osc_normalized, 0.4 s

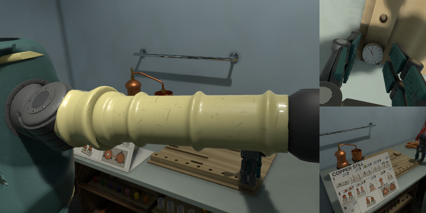R 577 -506 814, -1 0 -100, 100 5 -1, 46. Camera -267 -781 1397, 74 58 -34, 60 -80 -6

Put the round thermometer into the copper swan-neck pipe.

[0.003, 0.003, -0.003, 0.001, 0.003, -0.001, 0.90]
